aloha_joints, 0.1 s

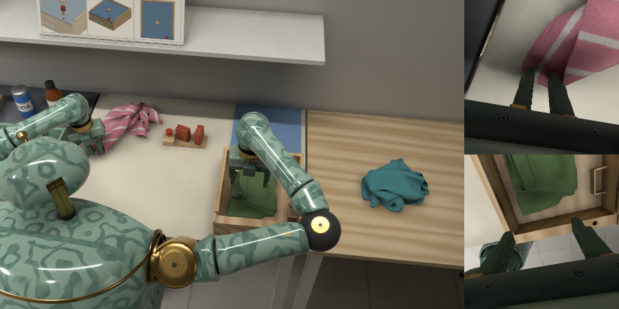R joints 140 74 -108 119 148 -123 84, 431 -351 182, 0 0 -100, 7 -100 0, 80. L joints 82 37 -67 90 110 -111 108, 587 186 16, 6 -12 -99, 40 -91 14, 20. Torso joints 201. Base. Camera -340 -425 1213, 64 10 -77, 18 -98 2
[1.439, 0.637, -1.168, 1.564, 1.924, -1.941, 1.893, 0.18, 2.444, 1.283, -1.887, 2.079, 2.591, -2.139, 1.465, 0.73, 0.201, 0.000, 0.000, 0.000]

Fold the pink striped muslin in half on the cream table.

[1.429, 0.633, -1.159, 1.564, 1.908, -1.919, 1.882, 0.25, 2.443, 1.282, -1.887, 2.078, 2.591, -2.139, 1.465, 0.73, 0.201, 0.000, 0.000, 0.000]
